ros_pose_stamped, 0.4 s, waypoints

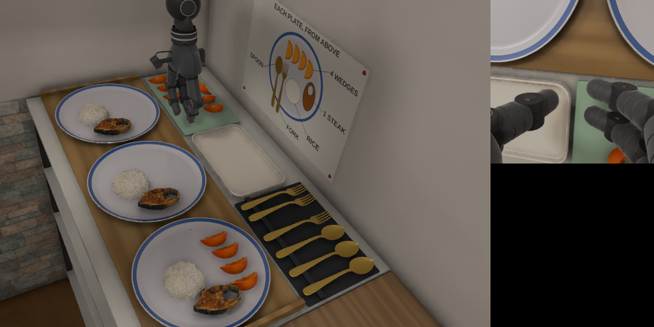R 772 -300 84, -7 -13 -99, 45 88 -15, 26, tips 0 -25 176, 15 23 177, -15 24 178. Base. Camera -2 -874 771, 67 34 -66, 54 -84 12
pose: {position: {x: 0.7718, y: -0.2999, z: 0.0839}, orientation: {x: -0.235, y: -0.969, z: 0.073, w: 0.019}}
gripper: {position: 0.0262}
thumb: {thumb_x: 0.0000, thumb_y: -0.0252, thumb_z: 0.1764}
index: {index_x: 0.0152, index_y: 0.0235, index_z: 0.1775}
middle: {middle_x: -0.0152, middle_y: 0.0236, middle_z: 0.1777}
base: {forward: 0.0000, left: 0.0000, turn_left: 0.000}

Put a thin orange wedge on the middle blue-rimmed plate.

pose: {position: {x: 0.8767, y: -0.1792, z: 0.0700}, orientation: {x: -0.237, y: -0.970, z: 0.051, w: 0.015}}
thumb: {thumb_x: 0.0000, thumb_y: -0.0244, thumb_z: 0.1763}
index: {index_x: 0.0152, index_y: 0.0236, index_z: 0.1774}
middle: {middle_x: -0.0152, middle_y: 0.0237, middle_z: 0.1777}
